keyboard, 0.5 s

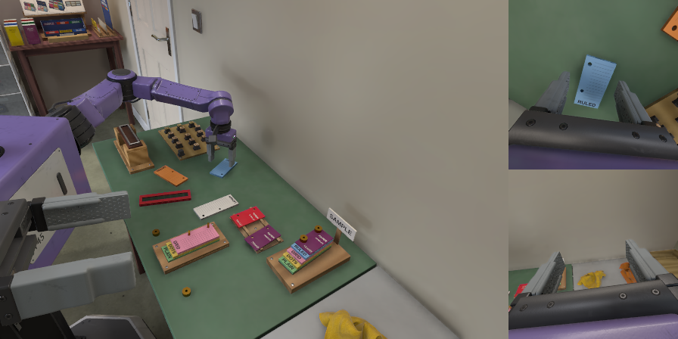R -112 219 198, 94 7 35, 35 -20 -91, 94. L -89 652 951, 0 100 -1, -93 0 37, 69. Base. Camera 708, 2 59 81, 100 -4 0

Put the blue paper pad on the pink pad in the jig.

L> d1 f2 w9 e4
